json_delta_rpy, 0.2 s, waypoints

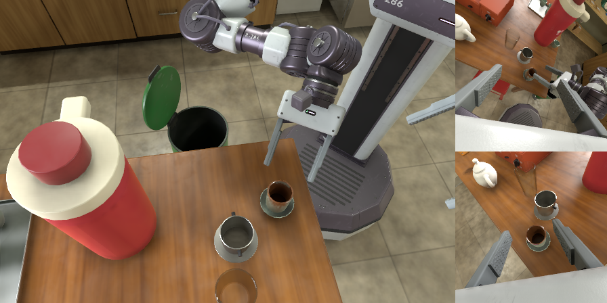R 483 -48 882, 75 17 -64, 22 -98 0, 75. L 458 120 1067, 48 -57 -66, -57 -78 26, 104. Camera 778 24 1422, -41 -30 -86, -60 80 0

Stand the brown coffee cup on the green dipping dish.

{"right": {"position": {"x": -2.1, "y": -0.9, "z": 11.3}, "rotation": {"roll": 0.0, "pitch": 0.0, "yaw": -0.2}}, "left": {"position": {"x": 0.1, "y": -0.1, "z": 0.0}, "rotation": {"roll": 0.0, "pitch": -0.1, "yaw": 0.0}}}
